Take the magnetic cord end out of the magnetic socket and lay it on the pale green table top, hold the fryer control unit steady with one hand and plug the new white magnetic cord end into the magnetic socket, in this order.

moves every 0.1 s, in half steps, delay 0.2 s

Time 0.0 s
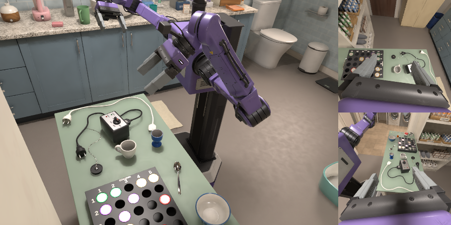C539 R447600511539553425422476443094e453602626 L488593397428567480472499596094e579623408

hold
B499500505
B495500519
B490500537
R505498497 L509498498 B485499553
B483499563
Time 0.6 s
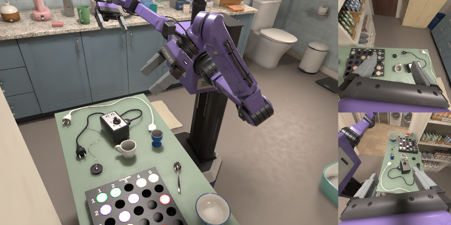C539 R450601507543553427425476439094e451602622 L496593395430567476467499595094e587623411

R505498497 B482499566
L502500501 B483499562
L498500501 B485499553
B490500538
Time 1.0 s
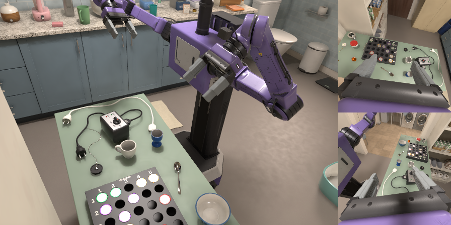C539 R464600493554553435436476427094e446602609 L529593390434567465452499588094e610623419

L496500501 B495500519
R495502503
L490502499
hold
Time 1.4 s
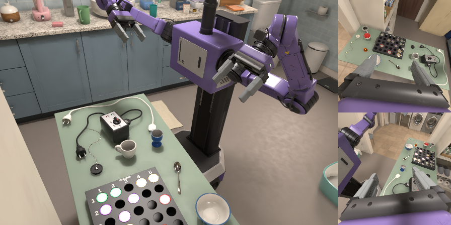C539 R472600487560553440443476421094e443602598 L546593390438567459444499583094e629623429

hold
hold
hold
hold
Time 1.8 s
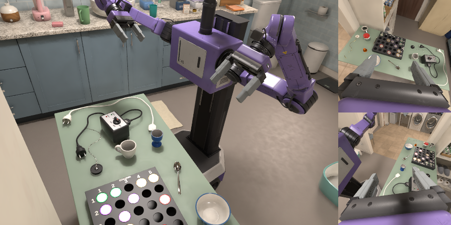C539 R472600487560553440443476422094e443602598 L545593390438567459444499583094e628623429

hold
hold
hold
R487526488502504499500 L485524510502494492500
R471554478507506498500 L465548523504486485500
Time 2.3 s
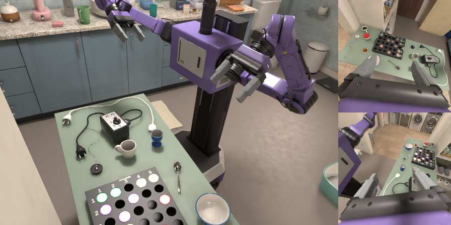C539 R472600487560553440443476422094e443602598 L545593390438567459444499583094e628623429

R456586465511510499500 L444576537508480477500
R445600458513512497500 L433590542509476474500
R442610455513514497500 L430598545510474472500
R440612453513514497500 L429598549510472470500
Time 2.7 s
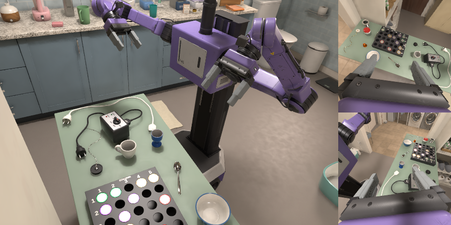C539 R467610483558555440440480423094e442603597 L539602394447573457438502578094e627622428

R440612453513514497500 L430598551510474472500
R440612453515514498500 L427596555510476472497
R440612453515514498500 L426594557511480476500
R442612453515514498500 L423590560510482478496
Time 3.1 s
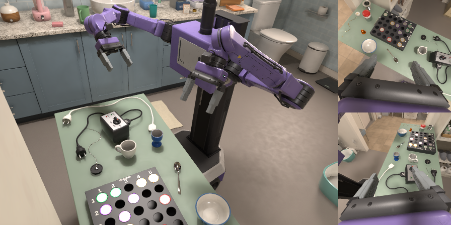C539 R457629475555559440433487427094e440608591 L527619402468583454427509568093e619615424

R442614453513514499500 L422584566511488482500
R442610455513514499500 L419580569512494485494
R447602459513514499500 L416574572513500491500
R454588465511512499500 L413570576512504495492e399498489
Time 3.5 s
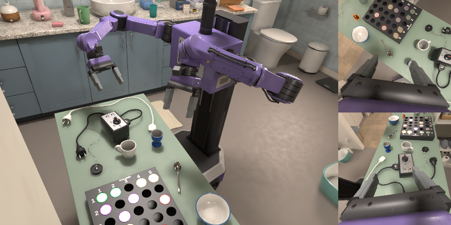C539 R447648467551563441428494431094e438613582 L514634412484589457422515561081e604607420

R466566472508510500500 L410564579513508499500e401508492
R474546481506508500500 L408560585512512501492e404516494
R485526488 L408556587513516506500
L408556587513518506492
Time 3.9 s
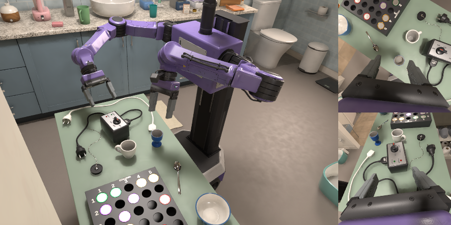C539 R439663460548567443423500436094e438619572 L497647427487593465424513564065e583605418

L406554586514518508500
R500500500 L408552587512518508494
R500500500 L414548578512518508500
L425542569511516507500
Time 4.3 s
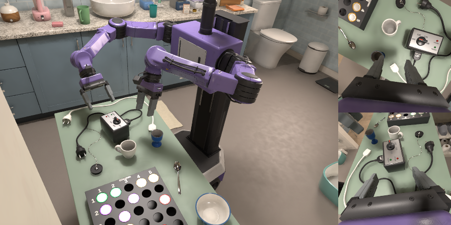C539 R438665460547567442422500437094e439620571 L483656440482594472430507571051e571608419

L445530551509512505500
L461520535507508504500
L476510520
L487506509501502502497
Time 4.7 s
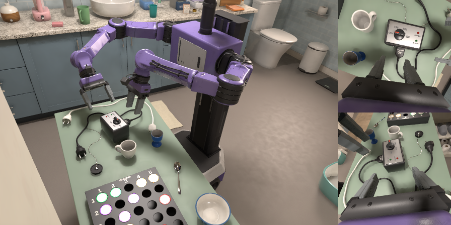C539 R438665460547567442422500437094e439620571 L471663451478595479436502576051e558612422

L495500505499502502497
hold
hold
hold
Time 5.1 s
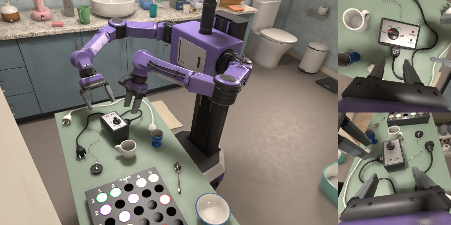C539 R438665460547567442422500437094e439620571 L469664453476595480437500577048e555613423

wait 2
R512518485 L491526494
R525536469 L484552489
R532550459 L481572486
R530548458 L481570485
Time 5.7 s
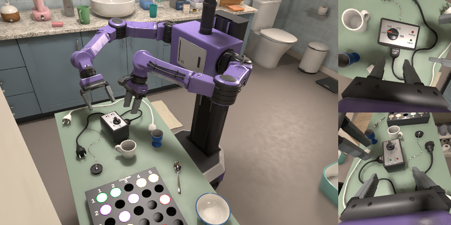C539 R440667458547567443423500437094e439621569 L468667453476595480437500578048e554615423

R526540466 L485558488
R524530473 L490546491
R515520481 L493532494
R509512488 L495520496
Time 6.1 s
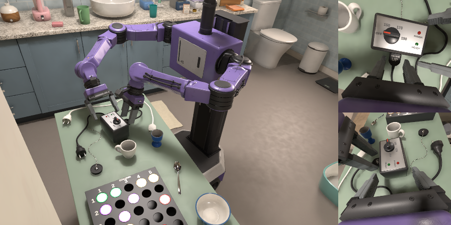C539 R444674452547567443423500437094e440624564 L465677450476595480437500578048e553619423

hold
R502502499
hold
R502500501500500500460 L500500500500500500460
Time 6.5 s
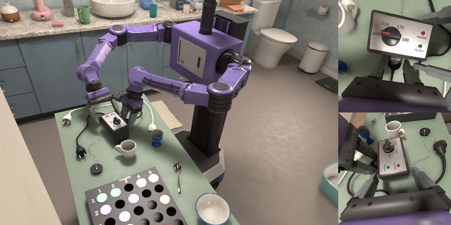C539 R446676450547567442422500437094e441626562 L464681450476595480437500578048e552622423

R500500500500500500460 L500500500500500500460
R500500500500500500460 L500500500500500500460
R502502501500500500490 L499500502500500500490
R502502501500500500490 L500498500502500501490
R502502501500500500490 L500498500502500501490
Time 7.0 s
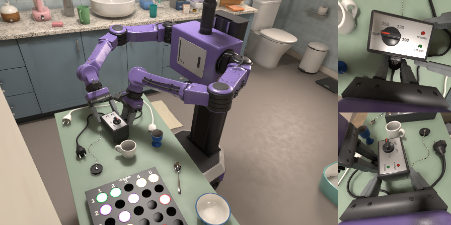C539 R446676450547567442422500437076e441626562 L464681449476595480437500578033e552622423

hold
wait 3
L510500509
L520500518
L526500528500494500500
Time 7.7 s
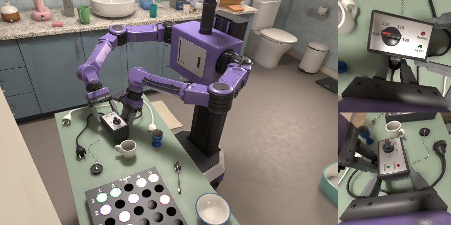C539 R446676450547567442422500437076e441626562 L464681449476595481437500577033e553622423

L524500534500486500500
L515502537500472500500
L505504541500462500500
L500506544500456500500e453506527
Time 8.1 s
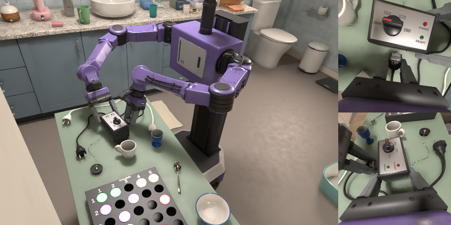C539 R446676450547567442422500437076e441626562 L468681453476595480434500575033e553622423

L497506543500454500500
L497506543500454500500
L497508541500456500500
L499518535500464500500
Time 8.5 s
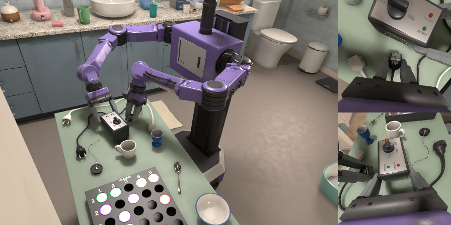C539 R446676450547567442422500437076e441626562 L468682461483595474416500555033e545622427

L499528525500474500500
L499526512
L499516504500494500500
L500506500
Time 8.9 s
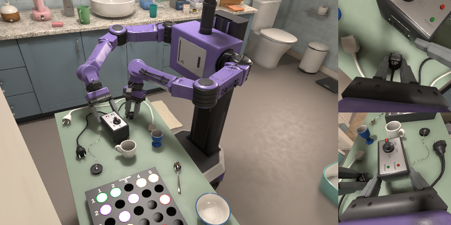C539 R446676450547567442422500437076e441626562 L468685467488595471407500537033e540624431

L502502501500500500516
hold
hold
hold
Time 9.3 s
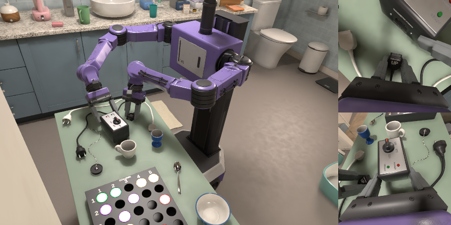C539 R446676450547567442422500437076e441626562 L468686467489595471406500535049e539625431

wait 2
R502500499500500500518 L502474507
R499498502 L507450512503500503500
R492486512 L516430502513506514500
R481470526 L527430485524514527500
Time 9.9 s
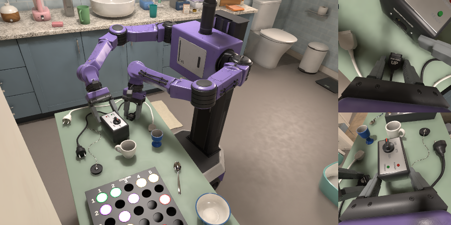C539 R446676450547567442422500437090e441626562 L468684468489595471407500536049e540623431

R469454537 L535442462535520539500
R469446543502500501500e492464537 L539456448543522547500
R493444540512508503500 L541464441546524550500
R527448530523518508500 L542468439546524550500
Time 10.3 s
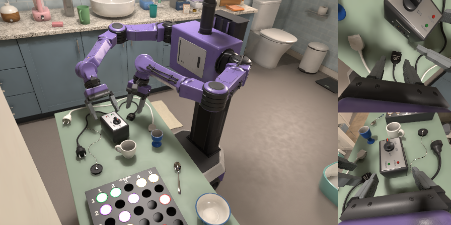C539 R442671454546567442422500437094e439622567 L472673465472595487411479541049e559626420

R569458515536526512500 L542466437546526550500
R595468503543532516494 L544464437546526550500
R609480497547536517500 L544462437548526552500
R613492496549538518487 L545460435548524552500
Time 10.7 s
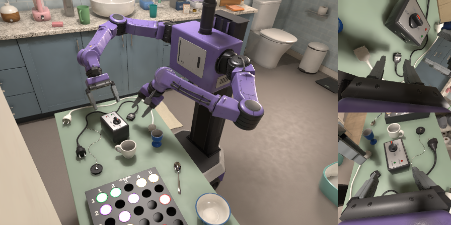C539 R445664459539574446417503444094e440613571 L478668456448585514426448543049e583634415

R613506498549538518500 L545458434548522552500
R613520498549538518480 L546456432548522552500
R611534497547538517500 L546456430548522552500
R609542497545536517486 L546454430546522552500
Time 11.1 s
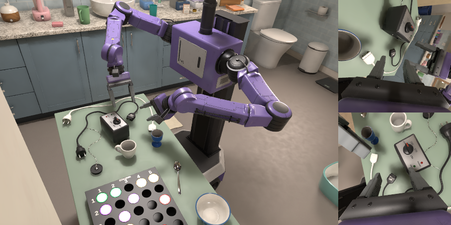C539 R467662458519592466406507468061e451593557 L487661445430555546456416532049e611635420

R600542498541532515500 L543458435543522549500
R587538499536528514494e585490416 L538460444537518545500
R566528501526522509500e569498436 L530470458530514535500
R545520502519516507500 L522480471522510525500
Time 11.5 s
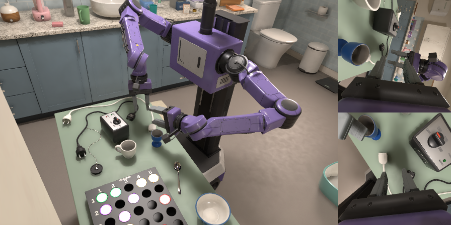C539 R483668458506599486401504487041e463588544 L494655435427524564481403515049e616635422

R527510501 L512488485515508514500
R514506502506504502500 L505492491
hold
hold
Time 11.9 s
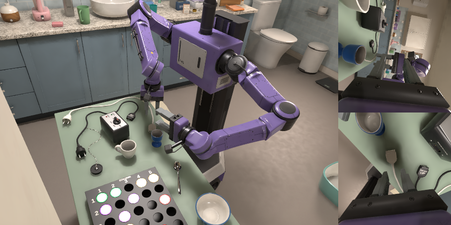C539 R492672458500600499400500498035e473588535 L499650429429502570499400501049e615638422

R500500500
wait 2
R500536500500502500500
R502568501500504500500
R502584501500504500500
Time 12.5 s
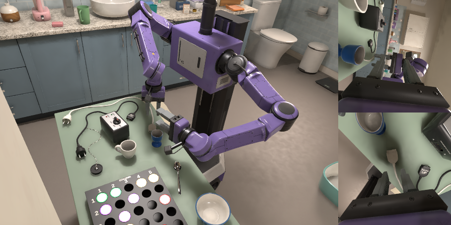C539 R493672458500600500400500499035e473589534 L499650428430500571500400500049e614639422

R502572501
R500548500
R500526500
R500510500
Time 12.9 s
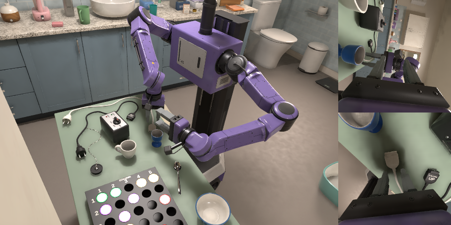C539 R493685458500600500400500501035e472595531 L499650428430500571500400500049e614639422

hold
hold
R500500500500500500465
hold
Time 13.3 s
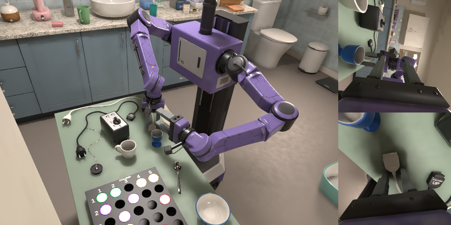C539 R493687458500600500400500501035e472596531 L499650428430500571500400500049e614639422

hold
hold
hold
hold
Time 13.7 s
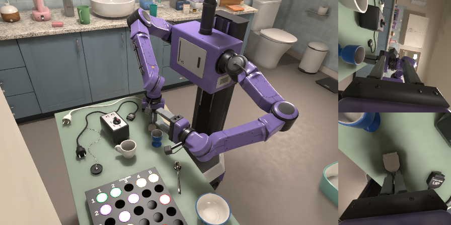C539 R493687458500600500400500501009e472596530 L499650428430500571500400500049e614639422

R501478502
R499456502499502498500
R498434501492508490500
R496426501487514478500e464472548
R493432502478522465500 L499500502
R489444501471528455500
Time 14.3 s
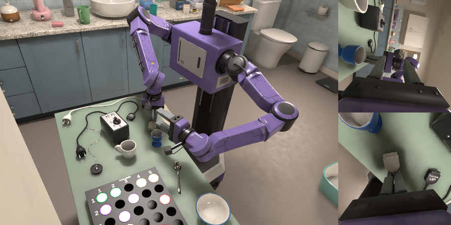C539 R493682458501600499400501502009e471593533 L499650428430500571500400500049e614639422

R487458501467532447500
R485466500465532445500
R485468500465532445500
R484468500465532445500
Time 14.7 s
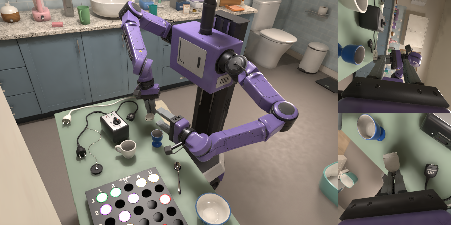C539 R492671458523596482405526515009e459593545 L499650428430500571500400500049e614639422

R483466502465534445500
R481466501465534445500
R479464501465534445500
R479464501465532445500 L497500503
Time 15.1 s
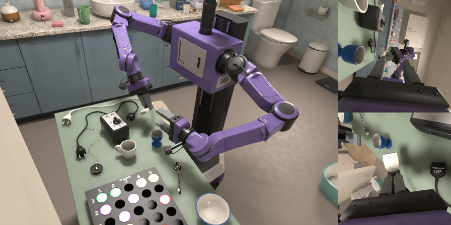C539 R489666458546578457422558523009e445603561 L499650428430500571500400500049e614639422

R477464502465532445500 L482500520
R477462502465532445500 L462500541
R474462503465534445500 L439500564
R474462503465532445500 L428500576
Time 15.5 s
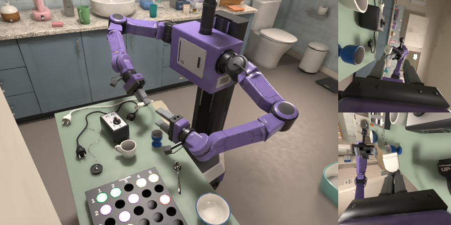C539 R485659458556547432454586521009e437622578 L498650430430500571500400500049e613640421

R474466505468530450500e516630556 L428500574
R476472504472526457500e525626546 L436498566
R481478503478520467500 L453498551
R487484503484516477500 L467500537e475522499
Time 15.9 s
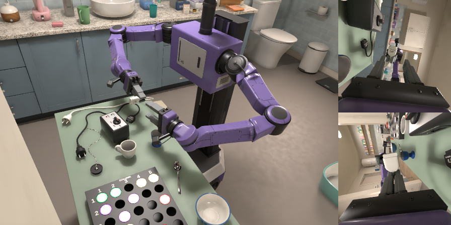C539 R481653459552515416485599509009e439642589 L486650442430500571500400500049e605644420

R493490502490510485500 L482500522
L491500510
hold
hold
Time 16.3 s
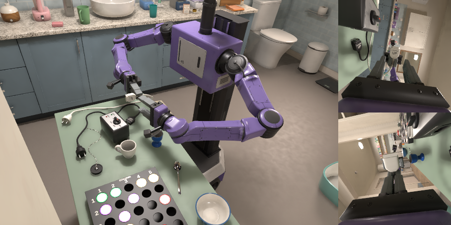C539 R478650459545502411498600501009e441650591 L480650448430500571500400500049e602647420

L500500500
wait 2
L474500526
L453500551499500502500
L441500563
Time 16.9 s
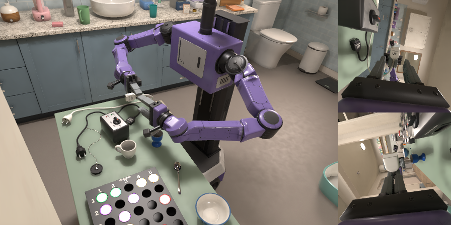C539 R478650459545500411500600500009e442652592 L480650448430500571500400500049e602647420

L450498553
L466498534
L482498520
hold
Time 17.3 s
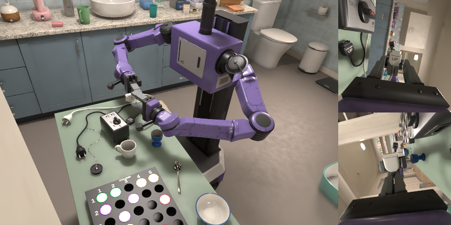C539 R478650459545500411500600500009e442652592 L472650456430500571501400500049e594651419

hold
hold
L500500500500500500460
L500500500500500500460
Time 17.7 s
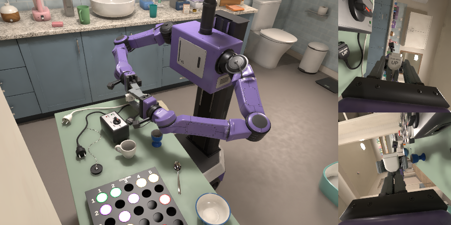C539 R478650459545500411500600500009e442652591 L469650459430500571501400500049e592651419

L500500500500500500465
hold
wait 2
R500498500500500500525
hold
